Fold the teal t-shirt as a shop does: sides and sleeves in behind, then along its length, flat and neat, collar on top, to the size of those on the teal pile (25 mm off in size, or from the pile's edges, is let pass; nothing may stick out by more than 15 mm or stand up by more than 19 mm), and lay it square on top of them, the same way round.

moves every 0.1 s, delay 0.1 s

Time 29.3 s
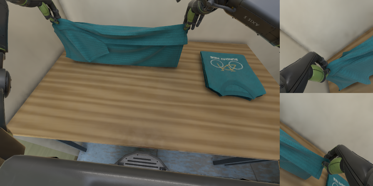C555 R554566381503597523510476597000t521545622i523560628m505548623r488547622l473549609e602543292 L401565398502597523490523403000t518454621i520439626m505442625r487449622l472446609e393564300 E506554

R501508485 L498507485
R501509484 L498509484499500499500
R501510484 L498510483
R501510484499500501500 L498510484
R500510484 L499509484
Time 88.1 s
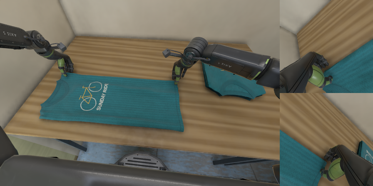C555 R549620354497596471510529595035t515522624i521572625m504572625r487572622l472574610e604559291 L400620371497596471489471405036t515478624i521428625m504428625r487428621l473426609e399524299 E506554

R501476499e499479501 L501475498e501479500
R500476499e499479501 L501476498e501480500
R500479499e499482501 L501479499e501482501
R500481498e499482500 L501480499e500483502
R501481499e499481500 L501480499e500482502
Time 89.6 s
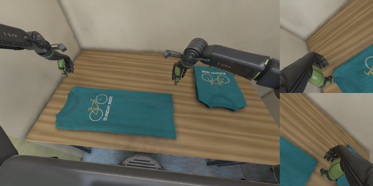C555 R549621354497596471510529595035t515522624i521572625m504572625r487572622l472574610e604559291 L400621371497596471489471405036t515478624i521428625m504428625r487428621l473426609e399524299 E506554

hold
hold
R499498497501501500500t500490500i500510500m500510500r500510500l500511500 L503497497501501500500t500510500i500490500m500490500r500490500l500490500
R498498494502503499500t500486500i500514500m500514500r500514500l500515500 L506497496502502499500t500514500i500486500m500486500r500486500l500486500
R497498490502504499500 L510496494503503499500
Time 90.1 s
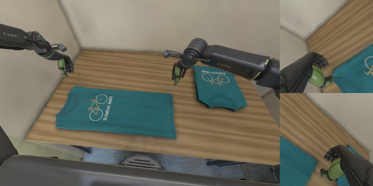C555 R549621354496596472511528595046t515517624i521577625m504578625r487578622l472581610e604559291 L401620370497596472488472405047t515484624i521422625m504422625r487422622l472419610e398523298 E506554

R495498487503506499500 L513496491504505498500
R493498483503507499500l501500500 L517494489505506498500
R492497481503508499500l500501500 L519494487506507498500
R492497480504509498500 L520494487507508498500
R491498479504509498500 L520494487507508497500e496492490
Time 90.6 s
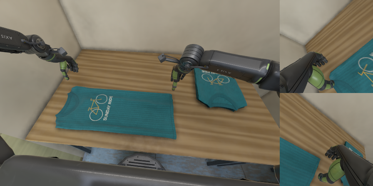C555 R545620346496597478524522594063t515508624i521585625m504586625r487586622l472589609e605558290 L408618365497598481477481405063t515492624i521414625m504414625r487414621l472412609e395518292 E506554

R490498479504509498500 L521494487506507497500e498492491
R491497480504509498500 L520494486506507497500e496494491
R491497480504509499500 L520494486507508497500
R490498479504509499500 L520494487507508497500
R490498479504509498500 L520495487506507498500
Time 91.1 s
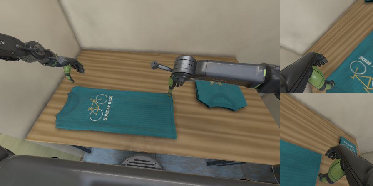C555 R539619336496599487541514590063t515508624i521585625m504586625r487586622l472589609e602559292 L419616359501600494463495407063t515492624i521414625m504414625r487414621l472412609e392515286 E506554

R490498479503509498500 L520494487506507498500
R491498480503509498500 L520494486506508497500
R491498480504509498500e485499510 L520494486507508497500
R491498479504509498500e482490512 L520495487507507497500
R491498480504509499500e480487512 L519495488506507498500
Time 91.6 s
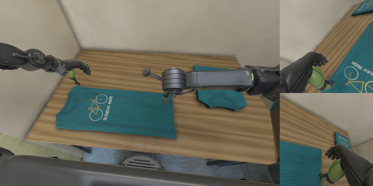C555 R533619326498600495556505583063t515508624i521585625m504586625r487586622l472589609e594558298 L429613353506600506450508414063t515492624i521414625m504414625r487414621l472412609e388515281 E506554

R492498483503508499500e482492510 L517495489505506498500
R494497486502506499500e483494508 L514495491505505498500
R496499490501504499500e486494506 L511497493503504498500
R497499493501503499500e491494505 L507498494502503499500
R499498496 L504497497
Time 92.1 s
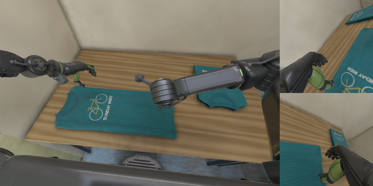C555 R530618319500600500566500576063t515508624i521585625m504586625r487586622l472589609e587554302 L437611349510599513442517420063t515492624i521414625m504414625r487414621l472412609e385517278 E506554

hold
hold
hold
hold
L500498499
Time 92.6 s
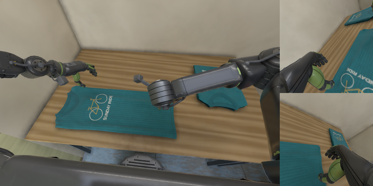C555 R529617318500600500566499575063t515508624i521585625m504586625r487586622l472589609e586553302 L437611348510598514442517421063t515492624i521414625m504414625r487414621l472412609e385517278 E506554

L498497500502500500500
L496495500503499500500
L494494500505499500500
L492493501506499500500e488508489
L489492501507498500500e486511486
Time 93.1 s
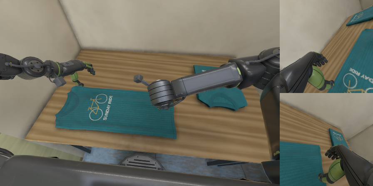C555 R529618318500600500566500575063t515508624i521585625m504586625r487586622l472589609e586554302 L434609349511597521443523421063t515492624i521414625m504414625r487414621l472412609e381519274 E506554

L487491501508497500500e486512483
L487493500509497501500e486515482
L488492500510497501500e486518481
L490494499509497502500e486521481
L491496499509497502500e486525481
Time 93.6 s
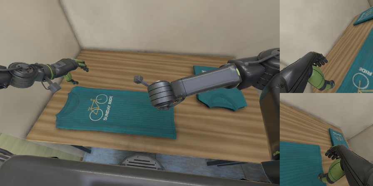C555 R529618318500600500566499575063t515508624i521585625m504586625r487586622l472589609e586554302 L427606351508592537447536423063t515492624i521414625m504414625r487414621l472412609e373528264 E506554

L494499498508497503500e487528482
L498502497507498503500e488531483
L503504496506499503500e491534487
L508505496504501504500e494535492
L514507495503503504500e495537493
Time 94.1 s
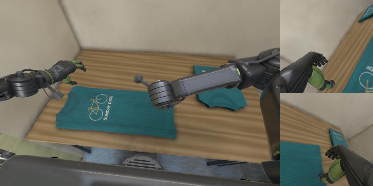C555 R529618318500600500566499575063t515508624i521585625m504586625r487586622l472589609e586554302 L426607351503588548448543426063t515492624i521414625m504414625r487414621l472412609e368541257 E506554

L521507494502505504500
L528507494502507504500
L532507493501509504500e503535506
L536504493501511504500e505533509
L537501493502513504500
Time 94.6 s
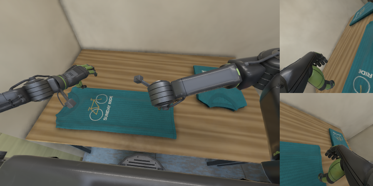C555 R529618318500600500566499575063t515508624i521585625m504586625r487586622l472589609e586554302 L441611348504586551435541436063t515492624i521414625m504414625r487414621l472412609e368565257 E506554

L539501490502514504500
L538498490502514504500
L536497489502514504500e509521514
L533496489503514503500e509517513
R501499499 L529495490503512503500e508514512
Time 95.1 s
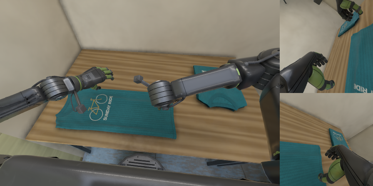C555 R529618318500600500566499575063t515508624i521585625m504586625r487586622l472589609e586554302 L459611343511585552420538454063t515492624i521414625m504414625r487414621l473412609e372575263 E506554

L524495492503510502500e508511511
L519496493502509501500e506508508
L513497494501506501500
L507497496501503501500
hold
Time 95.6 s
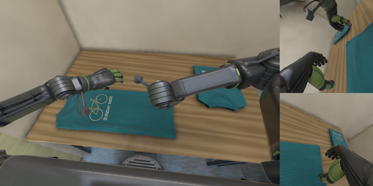C555 R529618318500600500566499575063t515508624i521585625m504586625r487586622l472589609e586554302 L469610340516583553412537469063t515492624i521414625m504414625r487414621l473412609e376581268 E506554

L501499499
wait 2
R499500498 L502501502498501501500
R497500498500502500500e494496503 L504503505497503502500
R495501498500503500500e490494505 L506505510495505503500
R493501498500504500500 L508507514493507504500
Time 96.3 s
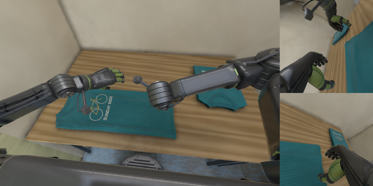C555 R528619318501600500568499574063t515508624i521585625m504586625r487586622l472589609e583553304 L470612342516585550411534471063t515492624i521414625m504414625r487414621l473412609e378582273 E506554

R491502497500504501500 L510509515491508505500
R489501496500505501500e482492505 L511509516491508505500
R487502496500506500500e476486507 L510510517491508505500
R485502496500507500500e472489506 L510509516491508505500
R483503495500508500500e473490506 L510509516491508506500
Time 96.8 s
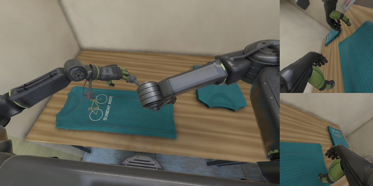C555 R522620317500600500574500567063t515508624i521585625m504586625r487586622l472589609e573549307 L475617350514593533404521480063t515492624i521414625m504414625r487414621l473412609e388584287 E506554

R482504494500509500500e471494505 L510510516491508506500
R480503495500510500500e470499504 L510509518491508505500
R480505494500510500500e473508503 L511511517491508505500
R479503495500510501500e477512502 L511508517491508505500
R479504495500510501500e478519502 L510509516491508506500
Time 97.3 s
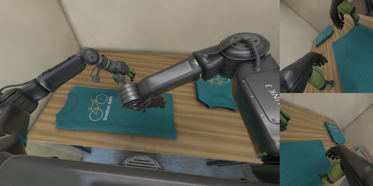C555 R511622314500600500585499553063t515508624i521585625m504586625r487586622l472589609e558550309 L480623359508599514401509492063t515492624i521414625m504414625r487414621l473412609e404585301 E506554

R479505494500510500500e480524500 L510509515492508505500
R480505494500509500500e479528498 L508508513494506504500
R479504494500509500500e478522497 L506505509496504504500
R479504494501510501500e478512497 L504503505497503503500
R479504494501510501500e476507496
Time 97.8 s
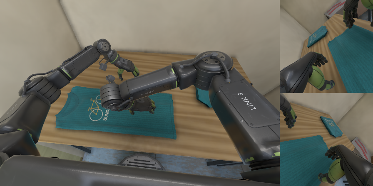C555 R500625312500600500593500538063t515508624i521585625m504586625r487586622l472589609e548561308 L483628366501600501400501503063t515492624i521414625m504414625r487414621l473412609e416583309 E506554

R480504495500509500500e478504496 L501499499
R482504495500508500500e480502496 L501499499
R485503496500507500500 L501499499500500500500
R490501497500506501500
R494501497500504501500
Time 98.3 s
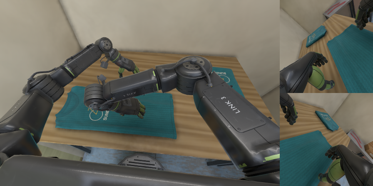C555 R489627310500600500598500521063t515508624i521585625m504586625r487586622l472589609e535563306 L484628367500600500400500504063t515492624i521414625m504414625r487414621l473412609e418583310 E506554

R497500498
hold
hold
hold
B498503498
B494513491
